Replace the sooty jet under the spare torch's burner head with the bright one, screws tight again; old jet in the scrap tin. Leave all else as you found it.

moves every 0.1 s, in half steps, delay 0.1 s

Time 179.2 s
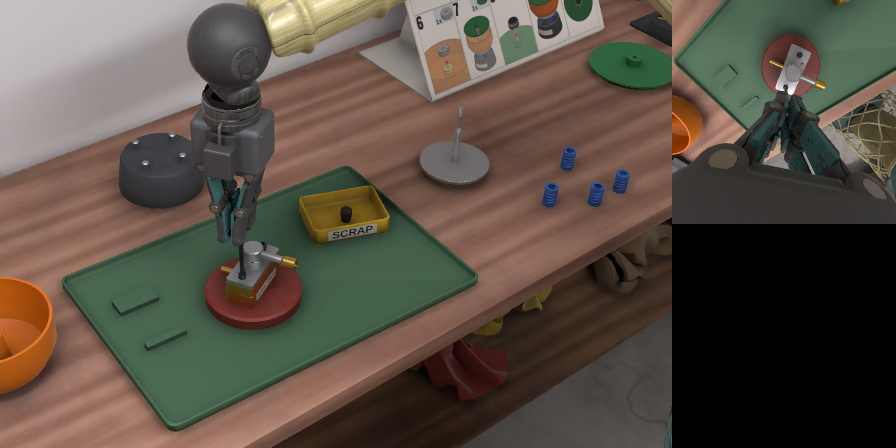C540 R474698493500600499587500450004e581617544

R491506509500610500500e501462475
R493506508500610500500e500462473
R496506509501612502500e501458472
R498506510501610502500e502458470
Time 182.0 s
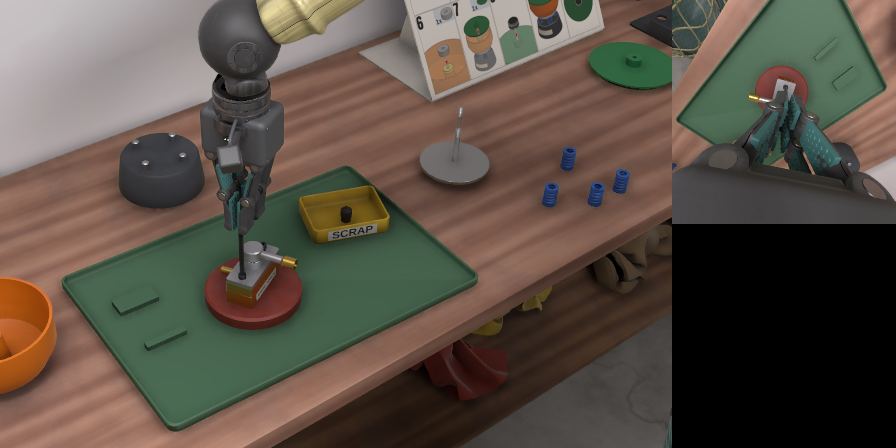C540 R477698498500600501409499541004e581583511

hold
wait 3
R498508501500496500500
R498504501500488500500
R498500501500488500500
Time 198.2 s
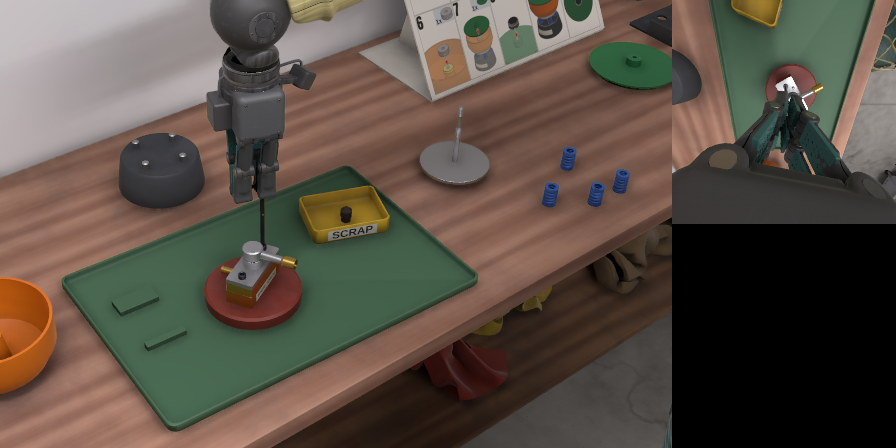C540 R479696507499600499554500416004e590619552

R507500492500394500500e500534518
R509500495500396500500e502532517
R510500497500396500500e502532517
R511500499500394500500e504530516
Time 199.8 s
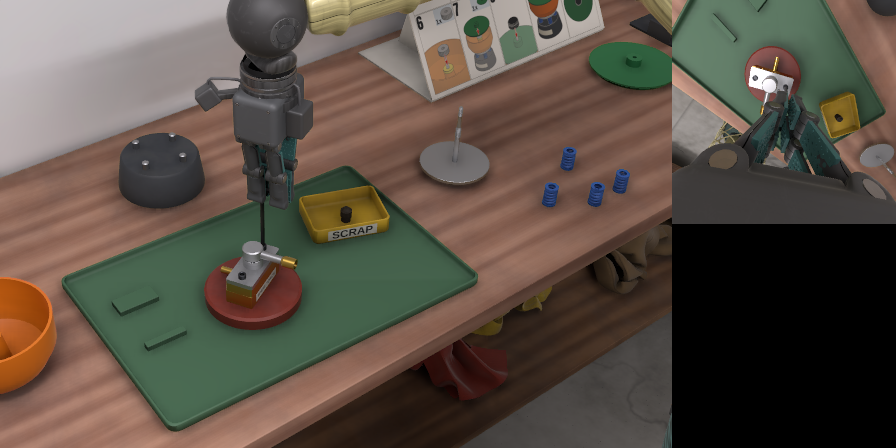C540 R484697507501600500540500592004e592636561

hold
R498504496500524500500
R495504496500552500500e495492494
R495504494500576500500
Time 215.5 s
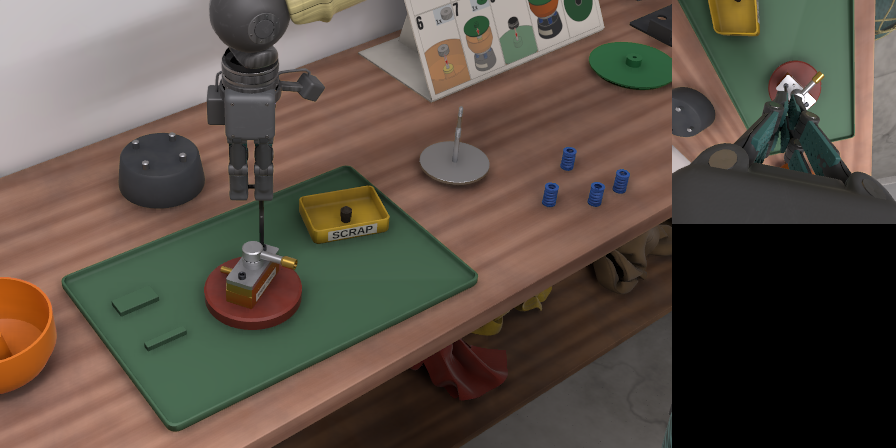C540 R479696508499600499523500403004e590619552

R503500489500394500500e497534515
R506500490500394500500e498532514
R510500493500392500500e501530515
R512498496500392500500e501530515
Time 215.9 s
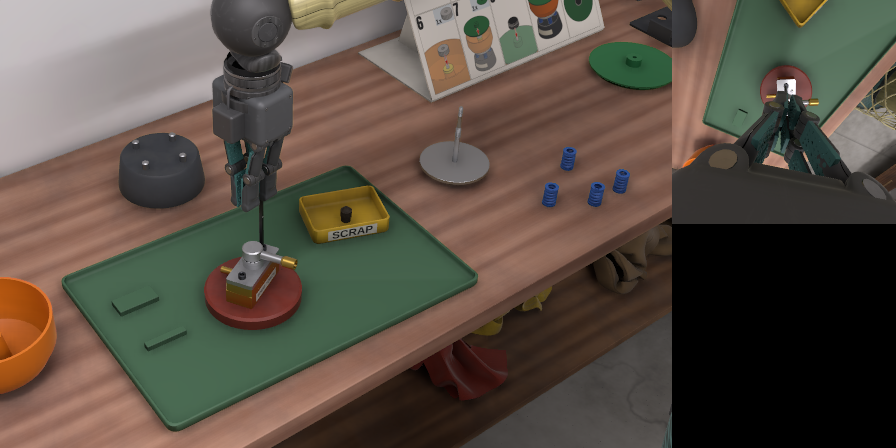C540 R480696506500600499587500450004e590626555

R510500497500394500500e501532515
R510500497500394500500e503530514
R511502499501392502500e505526513
R511500503501394502500e505526513
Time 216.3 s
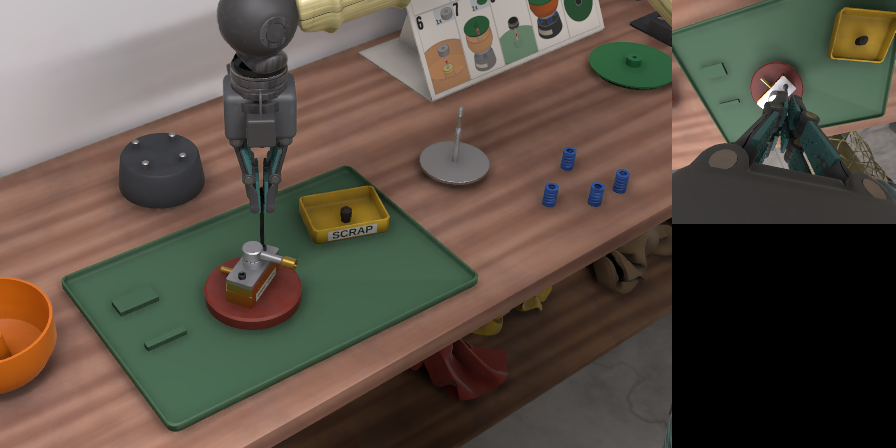C540 R482696506500600499596500528004e590632558

R510500506502396499500e505528513
R507500505502402499500e504526512
R505500504500418500500e502520508
R504500503500438500500
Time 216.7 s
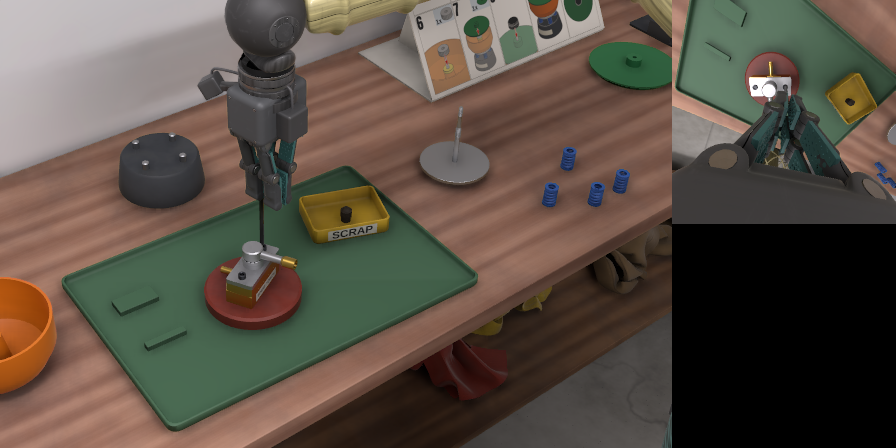C540 R484696507501600500554500584004e591638561

R501502502500466500500
R500506500
R500508500
R500510500500500500500
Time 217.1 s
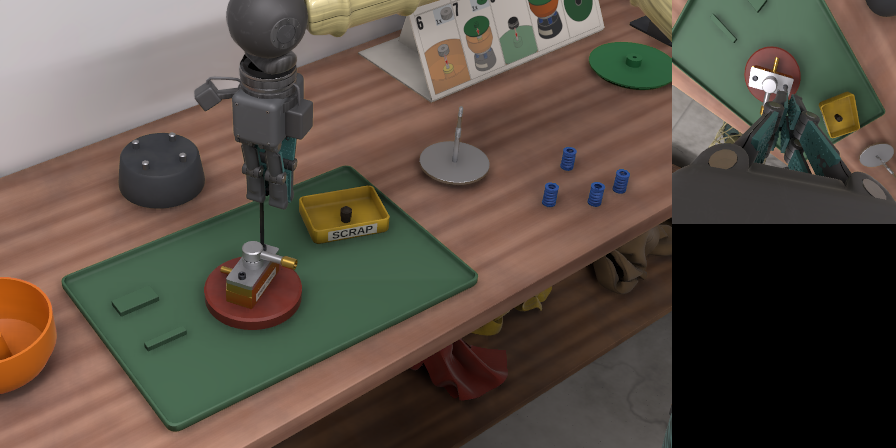C540 R484697507501600500540500591004e592639561

hold
hold
R498506496500520500500e497504499
R497506495500544500500
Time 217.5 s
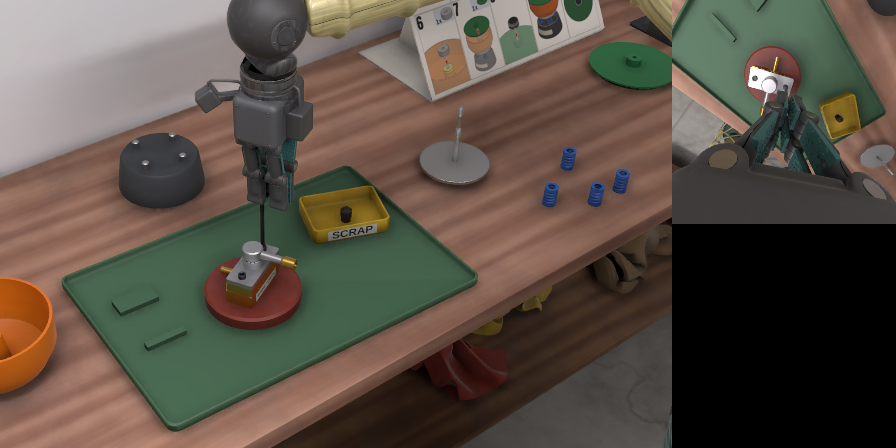C540 R484698507501600500545500589004e591639561

R495506494500566500500e495490494
R492506493500586500500e494486492
R492506493500594500500e495482491
R491506496500594500500e497480490
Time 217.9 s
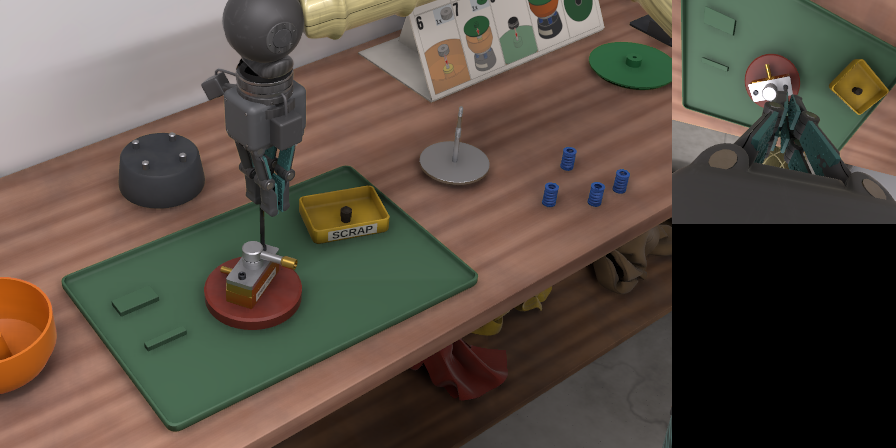C540 R483698506501600500587499549004e590635559

R490508498498588501500e497480490
R490508498498582501500e495484491
R491510500500576500500e496486493
R491510500500574500500e498484492
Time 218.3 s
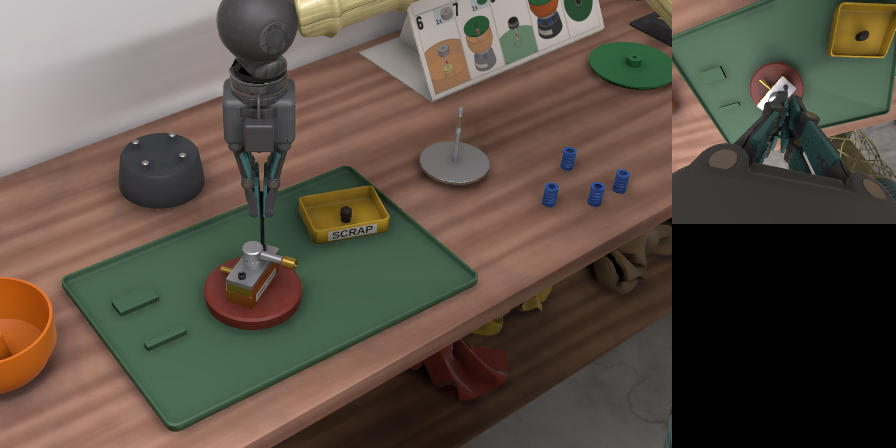C540 R481698506501600499599499490004e589631557

R492510502500570500500e499488494
R492510502500566500500e499488494
R495510503500562500500e499486494
R495510503500554500500e502488495
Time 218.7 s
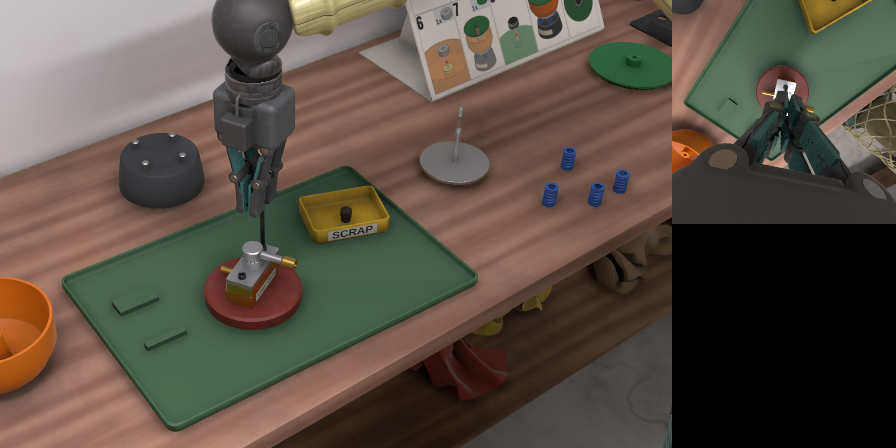C540 R480698506500600499584500445004e589627555

R496510502498538501500
R496510502498524501500
R498510501500518500500
R498510501500518500500
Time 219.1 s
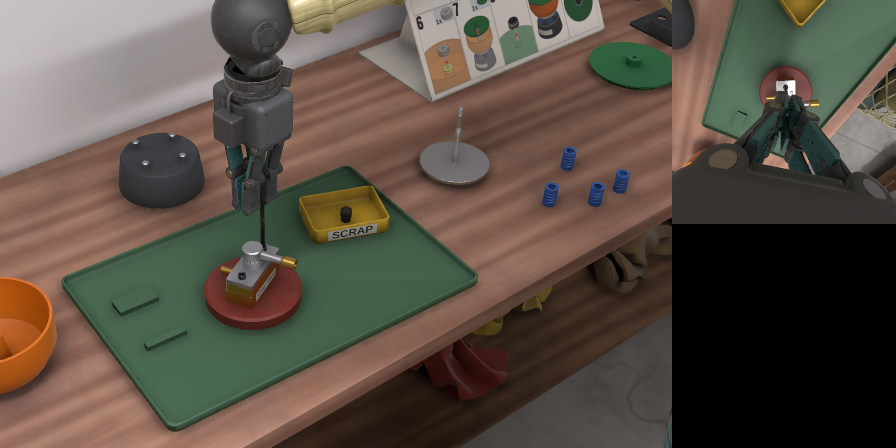C540 R479698506500600500572500431004e589625554

R498510501498518501500
R498508501498516501500
hold
hold
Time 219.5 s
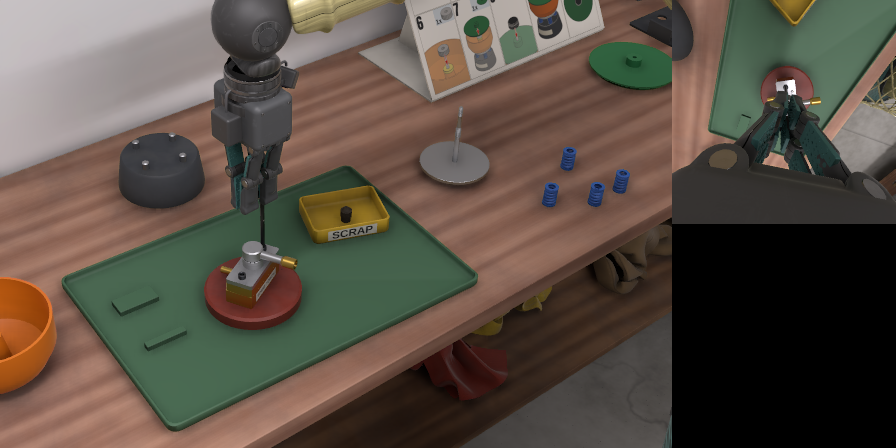C540 R479698506500600499567500426004e589624554

hold
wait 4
R498506501500496500500
R497504499500488500500e498512505
R499504498500490500500
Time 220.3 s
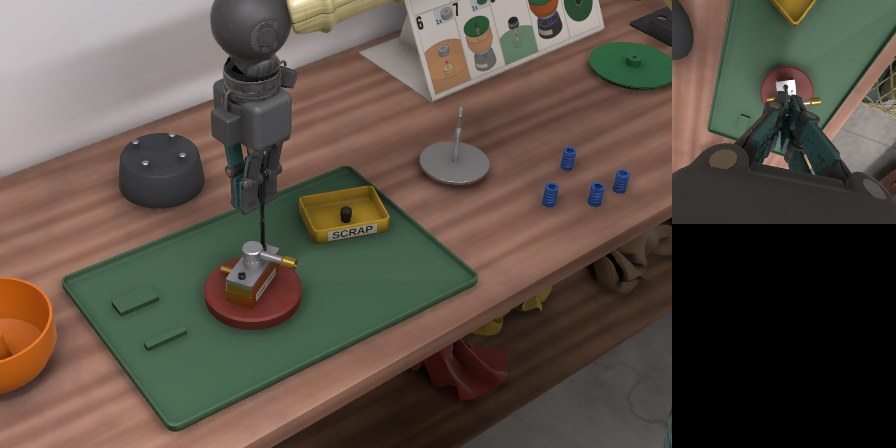C540 R479698506500600500570500429004e589625554

R500504500
hold
hold
R498504501498500501540
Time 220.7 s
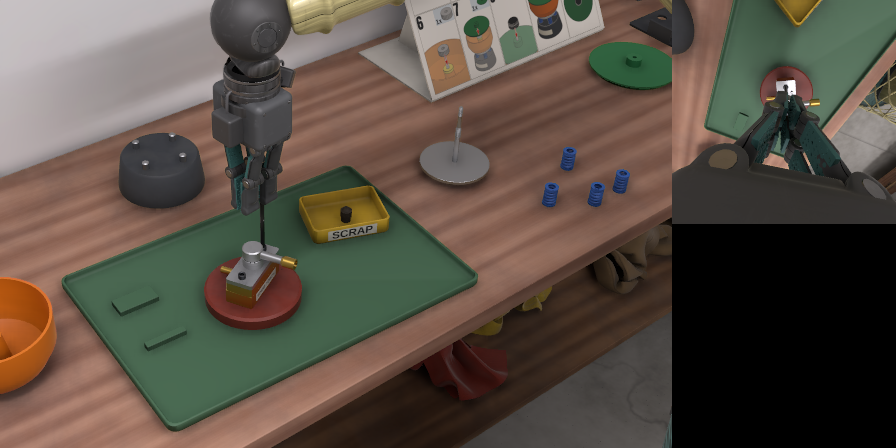C540 R479698506500600500571500430004e589625554

R498504501498500501540
R500502500500500500540
R500500500500500500540
R500500500500500500540
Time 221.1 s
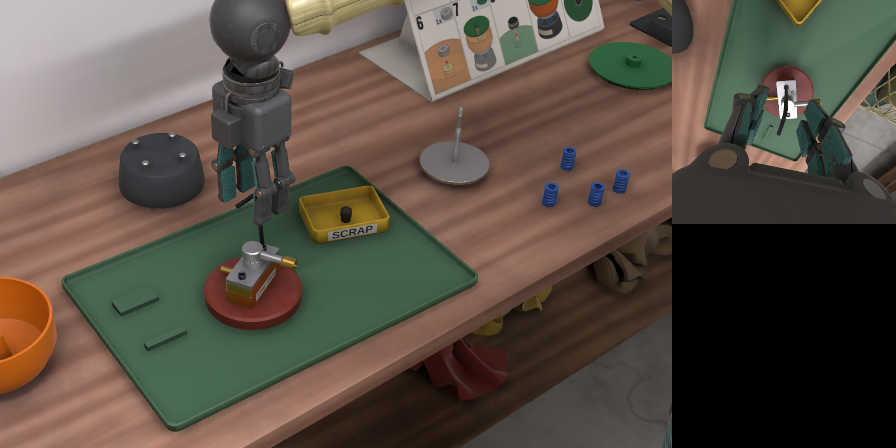C540 R479698506500600499571500430062e589626555

R500500500500500500540
R500500500500500500526
hold
hold
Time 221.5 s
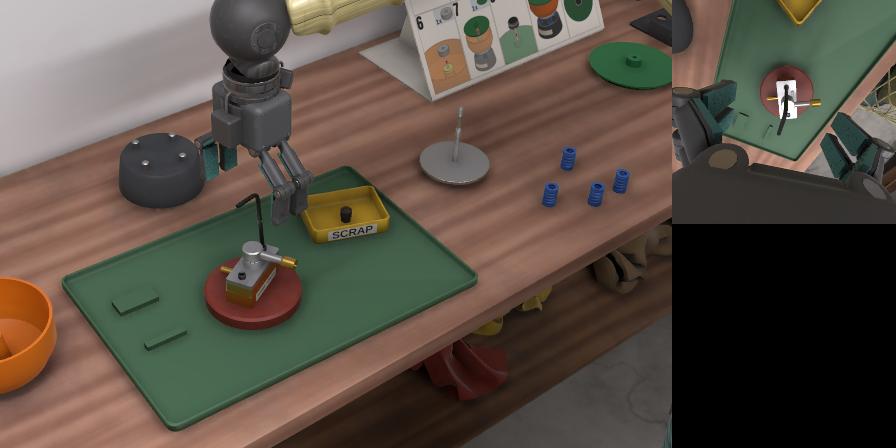C540 R479698506500600499571499430112e589626555

hold
R500500500501502502500
R502500499502508504500
R504502498505518506500
R504506498508530512500
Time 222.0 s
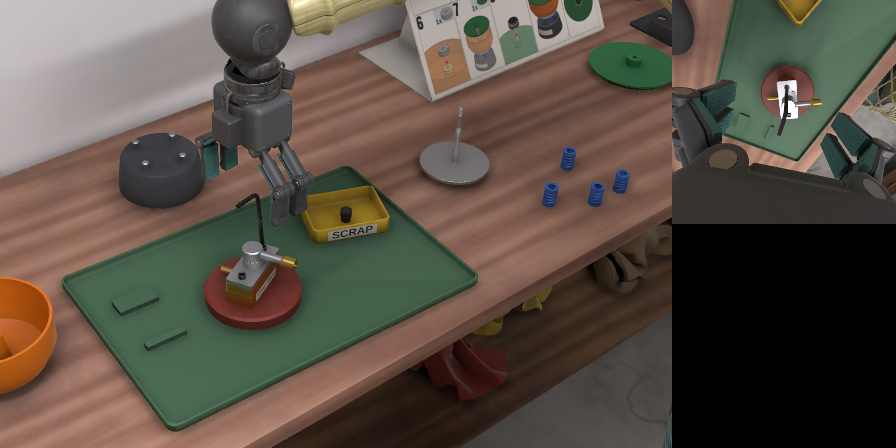C540 R479699507498600500568502427112e590624554

R505508497511542517500e515470494
R507508496514550522500e519466493
R507508496513554525500e517462489
R507510496510554529500e514462488
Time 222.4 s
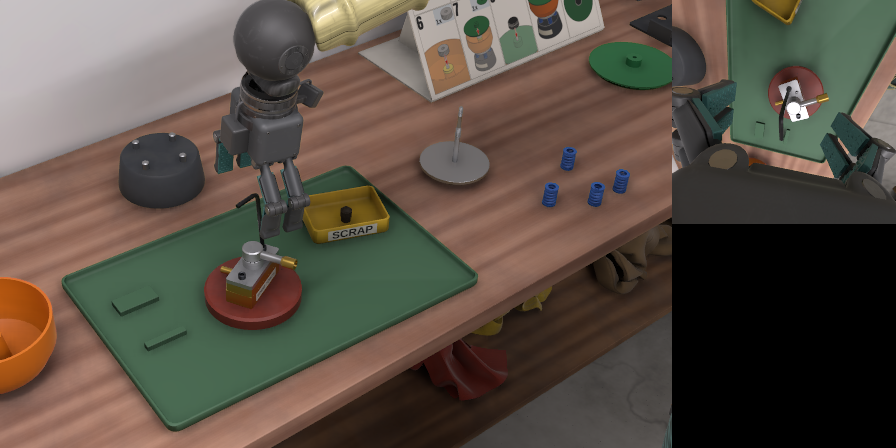C540 R481701506486598512539517410112e593617553

R507510496508554529500e513462486
R508510498505552531500e511468486
R508510498504552534500e507474487
R508510498502550535500e503478487
